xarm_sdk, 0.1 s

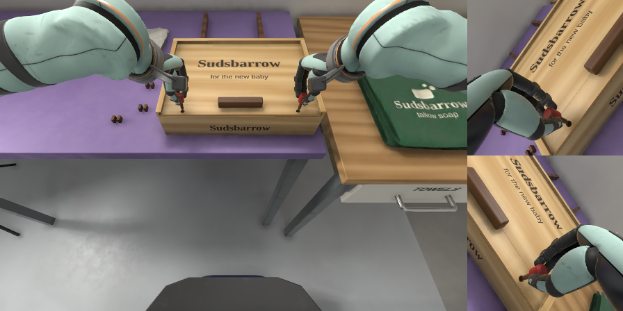R 529 -144 121, 0 0 -100, 97 26 0, 9, tips 13 28 104, 17 50 105, 4 48 105. L 529 112 121, 0 0 -100, -98 20 0, 7, tips 14 -29 104, 19 -50 105, 3 -48 105. Base. Head 0 45. Camera 195 0 436, 52 0 -86, 0 -100 0
right.set_servo_cartesian([529.2, -144.4, 120.6, 180.0, -0.2, 105.1])
right.set_gripper_position(92)
right.move_thumb(12.5, 27.6, 104.0)
right.move_index(17.1, 49.6, 104.9)
right.move_middle(3.7, 48.3, 105.0)
left.set_servo_cartesian([529.1, 112.4, 120.6, -180.0, 0.0, -101.8])
left.set_gripper_position(77)
left.move_thumb(13.6, -28.9, 104.1)
left.move_index(18.9, -49.6, 105.0)
left.move_middle(3.2, -48.1, 104.5)
base.move(0.0, 0.0, 0.0)
head.move(0.0, 45.0)

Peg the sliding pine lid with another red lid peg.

right.set_servo_cartesian([529.6, -144.7, 117.5, 180.0, -0.2, 105.1])
right.set_gripper_position(0)
right.move_thumb(13.1, 39.4, 100.1)
right.move_index(17.0, 41.5, 101.7)
right.move_middle(4.1, 44.6, 103.2)
left.set_servo_cartesian([528.2, 112.4, 117.5, -180.0, 0.0, -101.8])
left.set_gripper_position(0)
left.move_thumb(16.1, -46.8, 97.1)
left.move_index(16.9, -36.0, 99.2)
left.move_middle(3.3, -42.9, 101.8)
base.move(0.0, 0.1, 0.0)
head.move(0.1, 45.0)
